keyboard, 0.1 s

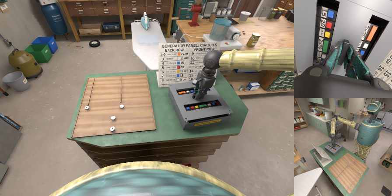R 300 568 535, -1 100 0, -20 0 98, 16. Base. Head -1 48. Camera 1565, 0 74 67, 100 0 0

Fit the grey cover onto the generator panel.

> d3 f1 x9
